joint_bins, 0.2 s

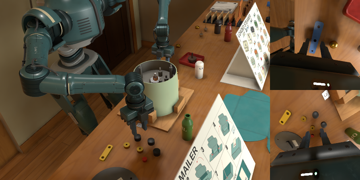R joints 83 50 -95 88 -93 79 -118, 505 -290 84, -1 1 -100, 41 91 0, 34. L joints 89 56 -120 120 -107 65 -22, 351 237 18, -1 1 -100, 100 0 -1, 37. Torso joints 394. Base. Camera 882 -836 761, -45 66 -60, 86 50 -10

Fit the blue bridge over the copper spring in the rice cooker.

115 126 125 115 123 114 120 80 128 128 128 128 128 128 128 87 128 128 128 128
